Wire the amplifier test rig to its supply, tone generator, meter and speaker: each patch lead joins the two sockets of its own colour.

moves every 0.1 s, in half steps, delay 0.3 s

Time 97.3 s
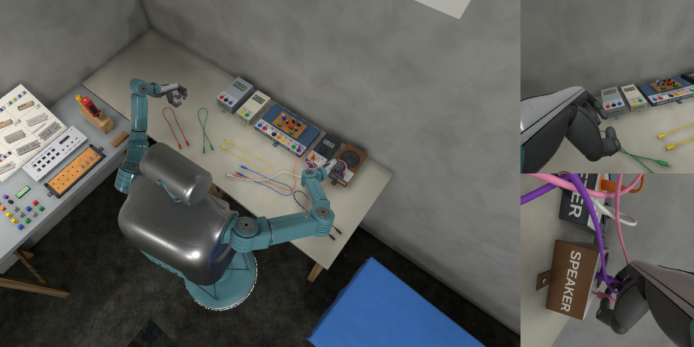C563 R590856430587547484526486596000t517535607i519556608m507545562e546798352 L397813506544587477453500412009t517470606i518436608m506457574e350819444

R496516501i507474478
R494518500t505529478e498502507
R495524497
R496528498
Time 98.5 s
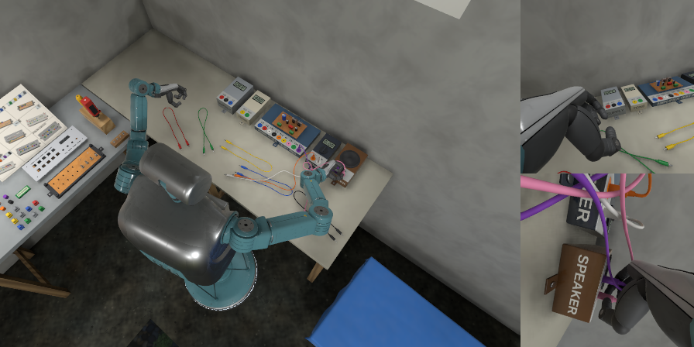C563 R589859431587547484526485595000t514537607i518557609m507545563e545799354 L397813506544587477453500412009t517470606i518436608m506457574e350819444

R497502497
R497496497
hold
R497500497
hold
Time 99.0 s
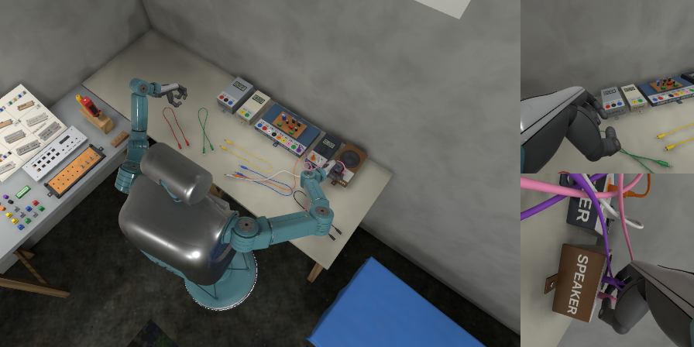C563 R589859431586548484526486596000t515537607i518557610m507545563e546799353 L397813506544587477453500412009t517470606i518436608m506457574e350819444

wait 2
Rt505522484i505477482m500499502
Rt503508495i502492493m500498507
Rt502495500i499505498m500500508
Rt502492501i499508498m500501508
Rt501491502i499508499m499501508
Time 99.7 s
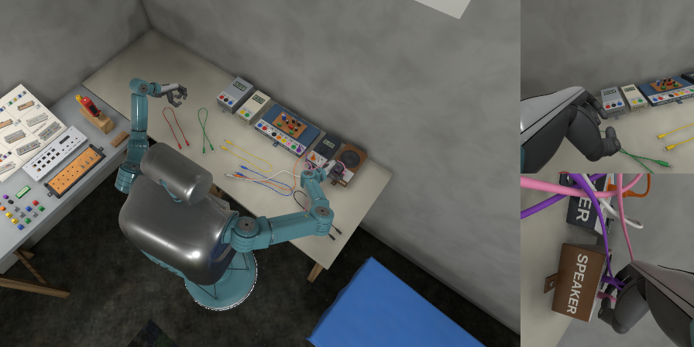C563 R589858430587547484526486596000t516537607i518557610m507545563e546799353 L397813506544587477453500412009t517470606i518436608m506457574e350819444

Rt500496500m499501505
Ri500501500m500500504
R500498500i500499500m500500502
R500486500
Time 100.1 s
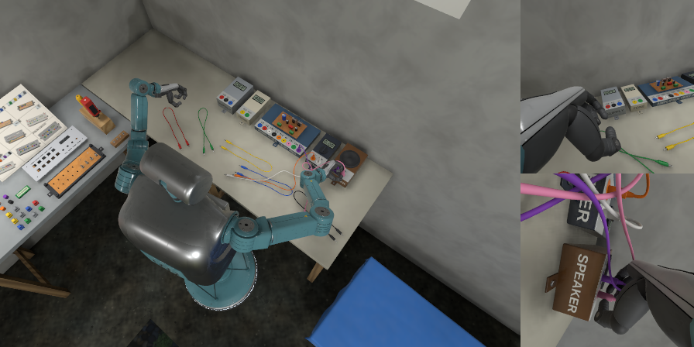C563 R588858430587547484526486596010t518529608i518565607m506544575e546799353 L397813506544587477453500412009t517470606i518436608m506457574e350819444

R500470500i500499500
R494462502m500500499
R484460503
R474470507m500500498
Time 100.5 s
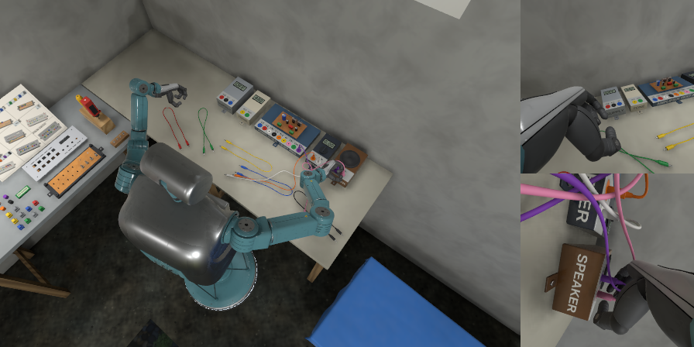C563 R588857430587547484526486596010t518529607i518565608m506544577e546798353 L397813506544587477453500412009t517470606i518436608m506457574e350819444

R467482508m500500498
R463490509e498494513
R464492507
R476496505
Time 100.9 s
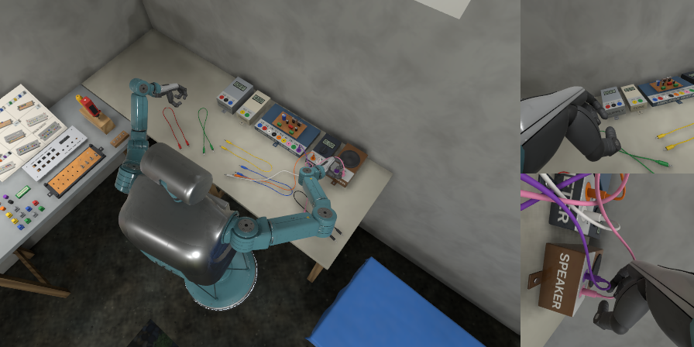C563 R586850430586547484526486596010t518529607i518565608m506544575e548795351 L397813506544587477453500412009t517470606i518436608m506457574e350819444

hold
hold
hold
R497472497497496505500
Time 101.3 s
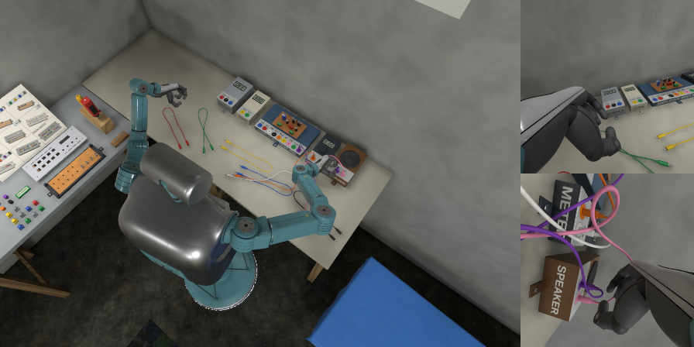C563 R579848432587547484526486596010t518529607i518564608m506544574e547795353 L397813506544587477453500412009t517470606i518436608m506457574e350819444

R493446492489490512500
R480446477480482520500
R466466464471474528500
R458486457467470532500
